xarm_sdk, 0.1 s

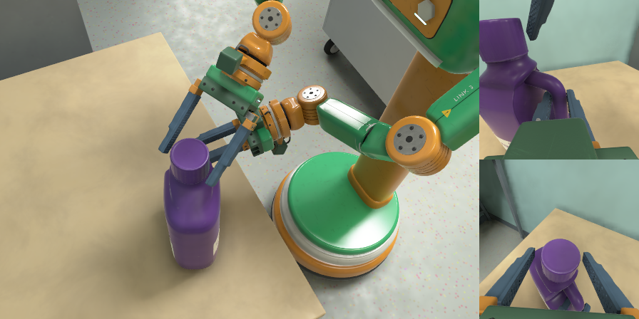R 521 48 271, 73 35 -58, 43 -90 0, 78. L 494 -16 178, 96 -13 -25, -14 -99 0, 24. Camera 639 364 834, -28 -44 -85, -89 46 6
right.set_servo_cartesian([520.8, 48.1, 271.4, -179.9, -54.3, 25.5])
right.set_gripper_position(833)
left.set_servo_cartesian([493.6, -15.6, 177.5, 179.8, -75.8, -7.8])
left.set_gripper_position(254)

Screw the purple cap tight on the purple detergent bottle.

right.set_servo_cartesian([520.1, 49.8, 270.4, -179.0, -54.6, 48.5])
left.set_servo_cartesian([494.0, -15.9, 177.3, 179.7, -75.7, -7.7])
left.set_gripper_position(0)
